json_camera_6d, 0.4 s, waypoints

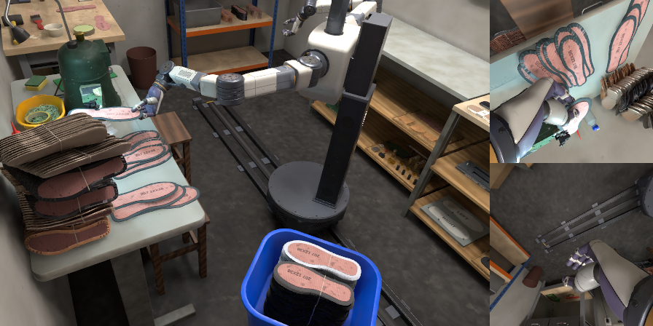R 241 -806 2220, -73 -20 65, 18 86 47, 21, tips 15 28 124, 21 65 126, 4 65 126, -13 65 122, -27 67 109. L -413 -189 1409, -66 39 -64, 3 -84 -54, 0, tips 15 -36 124, 20 -51 126, 4 -50 125, -12 -48 122, -28 -49 109. Base. Camera 1706, 6 -76 -65
{"right": {"position": [0.241, -0.806, 2.220], "rotation": [0.656, -0.464, 0.596, 0.179, 0.862, 0.474], "gripper": 0.021, "thumb": [0.015, 0.028, 0.124], "index": [0.021, 0.065, 0.126], "middle": [0.004, 0.065, 0.126], "ring": [-0.013, 0.065, 0.122], "little": [-0.027, 0.067, 0.109]}, "left": {"position": [-0.413, -0.189, 1.409], "rotation": [0.753, 0.377, -0.540, 0.033, -0.840, -0.541], "gripper": 0.000, "thumb": [0.015, -0.036, 0.124], "index": [0.020, -0.051, 0.126], "middle": [0.004, -0.050, 0.125], "ring": [-0.012, -0.048, 0.122], "little": [-0.028, -0.049, 0.109]}, "base": [0.000, 0.000, 0.000]}

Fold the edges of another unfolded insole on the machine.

{"right": {"position": [0.242, -0.806, 2.220], "rotation": [0.656, -0.464, 0.596, 0.178, 0.862, 0.474], "gripper": 0.022, "thumb": [0.015, 0.028, 0.124], "index": [0.020, 0.066, 0.126], "middle": [0.004, 0.065, 0.126], "ring": [-0.013, 0.065, 0.122], "little": [-0.027, 0.068, 0.109]}, "left": {"position": [-0.394, -0.188, 1.410], "rotation": [0.732, 0.391, -0.557, 0.038, -0.841, -0.540], "gripper": 0.000, "thumb": [0.016, -0.050, 0.119], "index": [0.020, -0.043, 0.122], "middle": [0.004, -0.048, 0.125], "ring": [-0.012, -0.046, 0.121], "little": [-0.028, -0.049, 0.109]}, "base": [0.000, 0.000, 0.000]}
